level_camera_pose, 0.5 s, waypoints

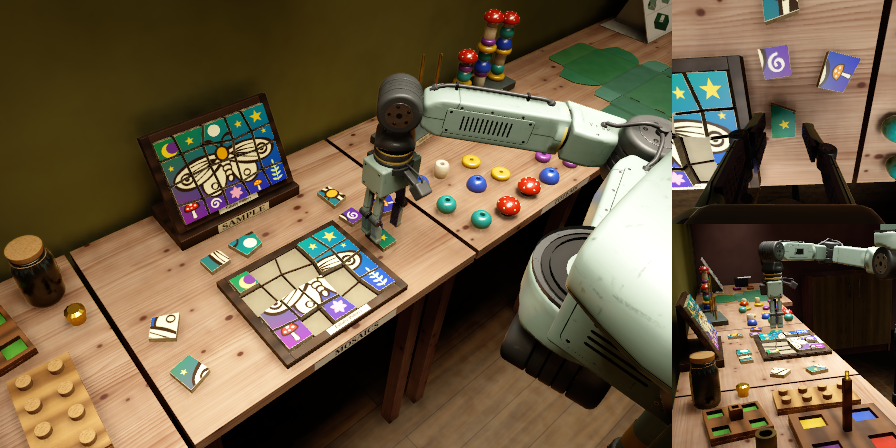R 109 684 728, 0 100 0, 81 0 59, 45. Base. Camera 1418, 2 69 73, 100 -3 0
R527671432500600500581500559045 B500500500

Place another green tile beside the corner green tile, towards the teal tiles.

R527677432500600500581500559045
